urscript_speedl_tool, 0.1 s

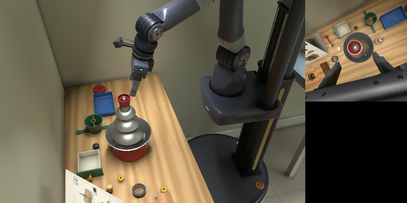R -86 589 760, -30 95 -2, -6 0 100, 80. Camera 942, -2 66 75, 100 3 0

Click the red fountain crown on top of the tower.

speedl(in_tool([-0.107, 0.002, -0.073, 0.00, 0.00, 0.00]), a=5)
rq_move(69)
